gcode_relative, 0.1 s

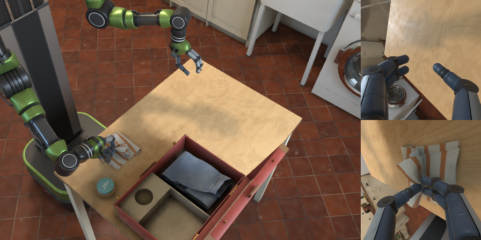R 484 -89 46, 0 66 -75, 0 -75 -66, 0, tips 0 -7 143, 12 8 145, -12 9 146. L 521 371 162, 65 0 -76, -74 -25 -63, 45, tips 0 32 146, 12 -30 147, -12 -30 147. Base. Camera 1188 -614 1323, -36 50 -79, 77 63 5

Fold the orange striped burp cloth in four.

T1 G91 G1 X-0.9 Y-2.0 Z-3.3 A0.4 B-0.1 C-0.1 S0.0
T2 G91 G1 X0.0 Y0.0 Z0.0 A0.0 B0.0 C0.0 S45.1
